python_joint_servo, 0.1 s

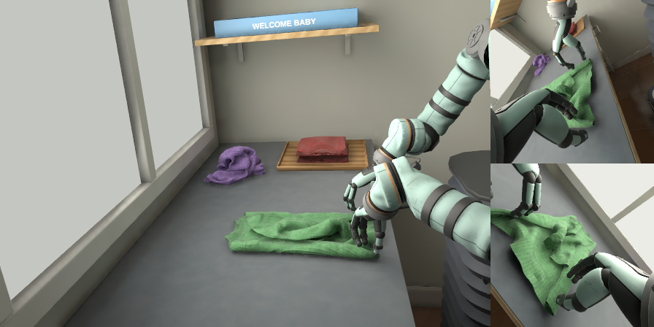R joints 32 20 -56 119 39 -118 100, 381 -17 816, 0 -1 -100, 99 11 0, 32, tips 13 17 104, 18 62 106, 3 61 105. L joints 18 48 -29 122 76 -76 10, 381 161 817, 0 0 -100, -52 86 0, 31, tips 13 -19 104, 18 -62 105, 4 -62 105. Torso joints 251. Base. Camera 438 987 1290, 21 -92 -32, -98 -19 -9
right.servo_j([0.563, 0.348, -0.972, 2.071, 0.684, -2.053, 1.752])
right.gripper.move(0.032)
right.move_thumb(0.013, 0.017, 0.104)
right.move_index(0.018, 0.062, 0.106)
right.move_middle(0.003, 0.061, 0.105)
left.servo_j([0.314, 0.835, -0.508, 2.126, 1.328, -1.320, 0.166])
left.gripper.move(0.031)
left.move_thumb(0.013, -0.019, 0.104)
left.move_index(0.018, -0.062, 0.105)
left.move_middle(0.004, -0.062, 0.105)
torso.move(0.251)
base.move(0.000, 0.000, 0.000)

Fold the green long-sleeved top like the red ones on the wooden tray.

right.servo_j([0.554, 0.351, -1.000, 2.031, 0.632, -1.996, 1.759])
left.servo_j([0.301, 0.814, -0.525, 2.084, 1.310, -1.285, 0.102])
left.gripper.move(0.032)
left.move_thumb(0.013, -0.018, 0.104)
left.move_index(0.018, -0.061, 0.106)
left.move_middle(0.004, -0.061, 0.105)
